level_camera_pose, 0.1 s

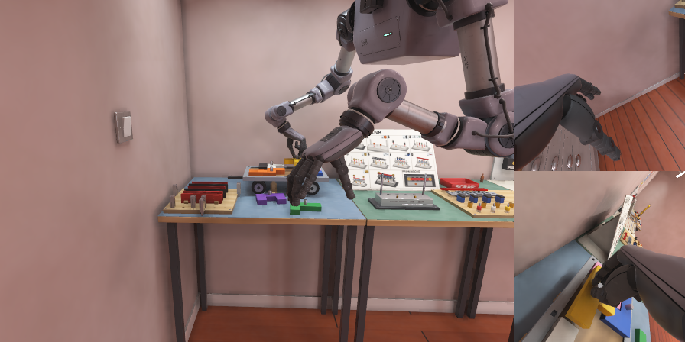R 188 280 1404, 4 100 -5, 100 -3 7, 4, tips 16 37 124, 21 55 125, 5 57 125, -12 43 56, -28 40 51. L 127 193 565, 3 100 -9, 99 -2 12, 96, tips 15 12 123, 26 -105 124, 5 -106 125, -16 -106 122, -40 -102 103. Base. Camera 415, 0 24 97, 100 0 0
R547570601504600495600497507004t500500500i500500500m500500500r500500500l500500500 L532548391503600491599498512096t500500500i500500500m500500500r500500500l500500500 B500500500

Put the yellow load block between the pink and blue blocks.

R547571601504600495600497508000t501520492i499490496m500488494r500499501
